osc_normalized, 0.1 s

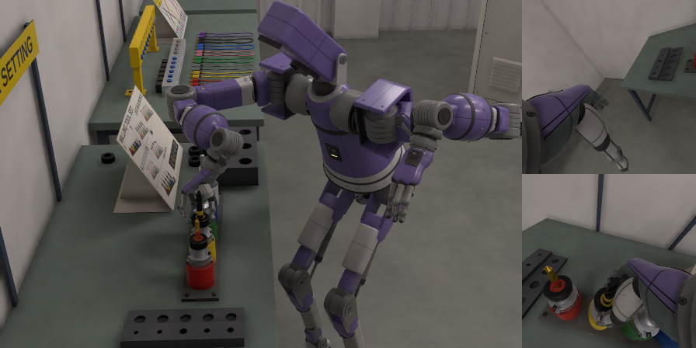R 537 -76 157, 17 34 -92, 62 -77 -17, 45, tips 14 15 124, 24 75 125, 6 76 125, -11 43 56. L 335 430 322, 0 0 -100, -99 -17 0, 96, tips 15 12 123, 21 -106 124, 4 -106 125, -13 -107 122. Base. Camera 1569 1148 1217, -62 -60 -50, -69 73 -1

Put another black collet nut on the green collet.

[0.003, 0.000, -0.003, -0.001, 0.003, 0.157, 0.01, -0.002, -0.008, 0.001, 0.000, 0.000, 0.000, 0.000, 0.009, 0.001, 0.000, 0.000, 0.000, 0.000, 0.000, 0.000, 0.000, 0.000, 0.000, -1.00, 0.000, 0.000, 0.000, 0.000, 0.000, 0.000, 0.000, 0.000, 0.000, 0.000, 0.000, 0.000, 0.000, 0.000, 0.000]
